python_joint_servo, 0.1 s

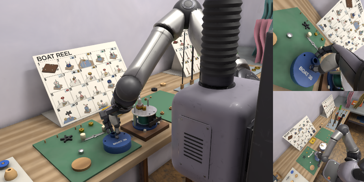R joints 137 16 54 132 -102 -64 123, 390 14 39, 0 -1 -100, 99 -16 0, 34, tips 13 16 105, 19 62 105, 5 63 106, -8 34 56. Torso joints 597. Base. Camera -158 409 429, 69 -64 -35, -69 -72 -5
arm.servo_j([2.394, 0.277, 0.945, 2.304, -1.786, -1.120, 2.147])
arm.gripper.move(0.034)
arm.move_thumb(0.013, 0.016, 0.105)
arm.move_index(0.019, 0.062, 0.105)
arm.move_middle(0.005, 0.063, 0.106)
arm.move_ring(-0.008, 0.034, 0.056)
torso.move(0.597)
base.move(0.000, 0.000, 0.000)

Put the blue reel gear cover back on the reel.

arm.servo_j([2.393, 0.277, 0.943, 2.304, -1.787, -1.120, 2.146])
arm.gripper.move(0.028)
arm.move_thumb(0.013, 0.022, 0.105)
arm.move_index(0.019, 0.058, 0.105)
arm.move_middle(0.005, 0.058, 0.106)
arm.move_ring(-0.008, 0.033, 0.055)
